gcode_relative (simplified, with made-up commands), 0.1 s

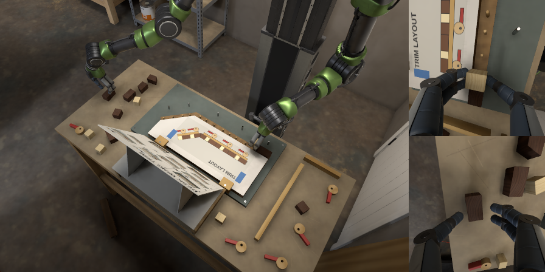R 451 -656 61, -2 16 -99, -13 98 16, 48, tips 0 -33 145, 12 32 146, -12 32 146. L 295 103 83, 22 -16 -96, -98 -3 -22, 29, tips 0 23 145, 12 -23 146, -12 -23 146. Base. Camera 907 288 1094, -42 -32 -85, -59 81 -1

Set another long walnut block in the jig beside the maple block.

T1 G91 G1 X0.3 Y0.4 Z-4.4
T2 G91 G1 X0.5 Y0.5 Z-3.1 A0.0 B0.0 C0.0 S13.9
